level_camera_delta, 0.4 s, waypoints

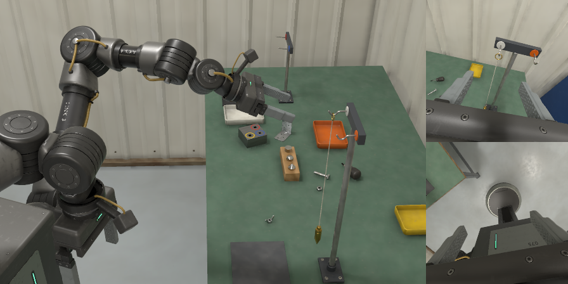R -197 709 644, 0 100 0, -34 0 -94, 110. L 170 749 1163, 91 41 2, 2 0 -100, 80. Camera 1272, 0 59 81, 100 1 0

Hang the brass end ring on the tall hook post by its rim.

done
